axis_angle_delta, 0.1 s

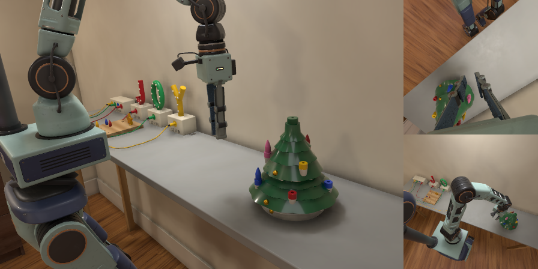R 311 -296 180, 0 -1 -100, 39 92 -1, 27. Base. Camera -198 -901 438, 57 76 -32, 78 -62 -8

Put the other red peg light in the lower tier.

position: 1.2 5.5 -0.6; rotation: 0.12 0.00 0.99 4.0
base: 0.0 0.0 0.0
